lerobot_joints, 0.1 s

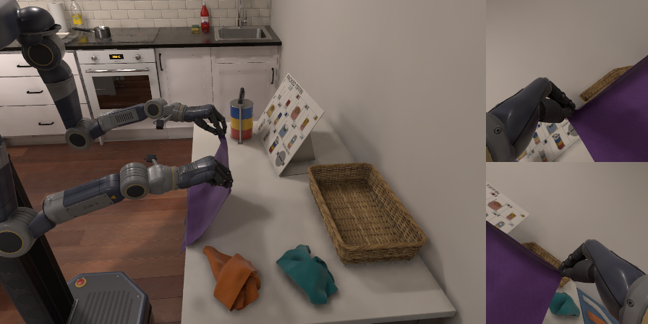R joints 44 15 -51 96 22 -23 -10, 618 -154 1062, 69 16 -70, 69 16 71, 0, tips 15 42 126, 24 48 125, 6 49 127, -10 43 56, -22 42 51. L joints 12 10 -17 97 19 -25 -16, 614 127 1062, 69 -16 -71, -69 16 -71, 0, tips 15 -40 125, 24 -48 125, 4 -49 126, -10 -43 56, -22 -41 51. Torso joints 703. Base. Camera 604 -872 1604, 7 83 -55, 100 -8 0
{"right_j1.pos": 43.9, "right_j2.pos": 15.3, "right_j3.pos": -50.6, "right_j4.pos": 95.8, "right_j5.pos": 22.4, "right_j6.pos": -23.3, "right_j7.pos": -10.0, "right_grip.pos": 0, "right_thumb_x.pos": 14.6, "right_thumb_y.pos": 41.7, "right_thumb_z.pos": 125.7, "right_index_x.pos": 23.8, "right_index_y.pos": 48.1, "right_index_z.pos": 125.0, "right_middle_x.pos": 5.6, "right_middle_y.pos": 48.8, "right_middle_z.pos": 126.7, "right_ring_x.pos": -9.7, "right_ring_y.pos": 42.8, "right_ring_z.pos": 55.9, "right_little_x.pos": -22.0, "right_little_y.pos": 41.9, "right_little_z.pos": 50.8, "left_j1.pos": 11.6, "left_j2.pos": 10.4, "left_j3.pos": -17.0, "left_j4.pos": 96.6, "left_j5.pos": 19.1, "left_j6.pos": -25.3, "left_j7.pos": -15.6, "left_grip.pos": 0, "left_thumb_x.pos": 14.8, "left_thumb_y.pos": -40.0, "left_thumb_z.pos": 125.3, "left_index_x.pos": 24.1, "left_index_y.pos": -47.7, "left_index_z.pos": 124.8, "left_middle_x.pos": 4.3, "left_middle_y.pos": -48.7, "left_middle_z.pos": 125.9, "left_ring_x.pos": -10.0, "left_ring_y.pos": -43.1, "left_ring_z.pos": 55.8, "left_little_x.pos": -21.8, "left_little_y.pos": -41.5, "left_little_z.pos": 51.1, "t1.pos": 702.6, "forward.pos": 0.0, "left.pos": 0.0, "turn_left.pos": 0.0}

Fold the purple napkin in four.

{"right_j1.pos": 43.9, "right_j2.pos": 15.4, "right_j3.pos": -50.5, "right_j4.pos": 95.8, "right_j5.pos": 22.4, "right_j6.pos": -23.3, "right_j7.pos": -9.9, "right_grip.pos": 0, "right_thumb_x.pos": 17.3, "right_thumb_y.pos": 67.6, "right_thumb_z.pos": 115.3, "right_index_x.pos": 20.3, "right_index_y.pos": 37.0, "right_index_z.pos": 120.3, "right_middle_x.pos": 4.9, "right_middle_y.pos": 36.6, "right_middle_z.pos": 119.7, "right_ring_x.pos": -9.8, "right_ring_y.pos": 43.0, "right_ring_z.pos": 55.8, "right_little_x.pos": -21.7, "right_little_y.pos": 42.0, "right_little_z.pos": 50.7, "left_j1.pos": 11.6, "left_j2.pos": 10.4, "left_j3.pos": -17.0, "left_j4.pos": 96.5, "left_j5.pos": 19.1, "left_j6.pos": -25.2, "left_j7.pos": -15.7, "left_grip.pos": 0, "left_thumb_x.pos": 17.7, "left_thumb_y.pos": -64.2, "left_thumb_z.pos": 115.4, "left_index_x.pos": 20.5, "left_index_y.pos": -39.0, "left_index_z.pos": 121.4, "left_middle_x.pos": 5.2, "left_middle_y.pos": -38.0, "left_middle_z.pos": 119.8, "left_ring_x.pos": -10.2, "left_ring_y.pos": -43.4, "left_ring_z.pos": 55.6, "left_little_x.pos": -21.5, "left_little_y.pos": -41.5, "left_little_z.pos": 51.1, "t1.pos": 702.6, "forward.pos": -0.2, "left.pos": 0.0, "turn_left.pos": 0.0}
